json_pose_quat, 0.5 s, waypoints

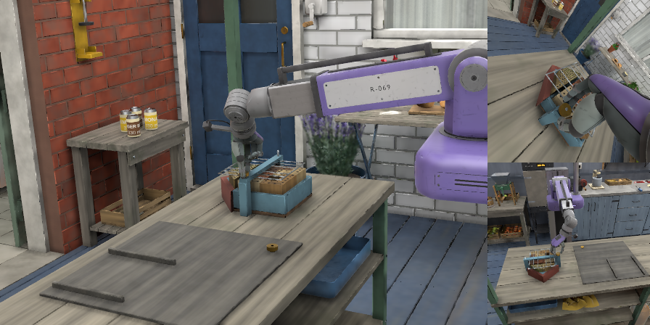R 663 -116 128, -1 0 -100, 31 -95 0, 33, tips 15 23 122, 24 71 123, 7 71 123, -8 30 75, -18 32 68. Base. Camera -116 1520 674, 41 -87 -28, -91 -42 -5
{"arm": {"position": [0.663, -0.116, 0.128], "rotation": [0.000, 0.988, 0.156, -0.007], "gripper": 0.033, "thumb": [0.015, 0.023, 0.122], "index": [0.024, 0.071, 0.123], "middle": [0.007, 0.071, 0.123], "ring": [-0.008, 0.030, 0.075], "little": [-0.018, 0.032, 0.068]}, "base": [0.000, 0.000, 0.000]}

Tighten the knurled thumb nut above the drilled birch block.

{"arm": {"position": [0.662, -0.116, 0.128], "rotation": [0.002, 0.776, 0.631, -0.001], "ring": [-0.008, 0.031, 0.077], "little": [-0.018, 0.033, 0.070]}}
